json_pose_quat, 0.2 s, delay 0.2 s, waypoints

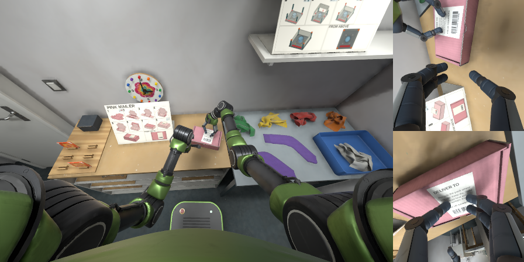R 618 -82 881, -37 11 -92, -52 -85 11, 28, tips 0 -23 145, 12 22 146, -12 22 147. L 511 48 941, 60 -15 -79, -76 19 -61, 40, tips 0 29 145, 12 -28 146, -12 -28 146. Base. Camera 103 1 1687, 55 1 -83, 1 -100 0
{"right": {"position": [0.618, -0.082, 0.881], "rotation": [0.000, 0.940, -0.278, -0.197], "gripper": 0.028, "thumb": [0.000, -0.023, 0.145], "index": [0.012, 0.022, 0.146], "middle": [-0.012, 0.022, 0.147]}, "left": {"position": [0.511, 0.048, 0.941], "rotation": [0.200, -0.581, 0.746, -0.256], "gripper": 0.040, "thumb": [0.000, 0.029, 0.145], "index": [0.012, -0.028, 0.146], "middle": [-0.012, -0.028, 0.146]}, "base": [0.000, 0.000, 0.000]}

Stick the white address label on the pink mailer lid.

{"right": {"position": [0.616, -0.082, 0.872], "rotation": [0.004, 0.939, -0.278, -0.201], "gripper": 0.029, "thumb": [0.000, -0.025, 0.146]}, "left": {"position": [0.513, 0.048, 0.940], "rotation": [0.196, -0.582, 0.748, -0.253], "thumb": [0.000, 0.030, 0.145]}}
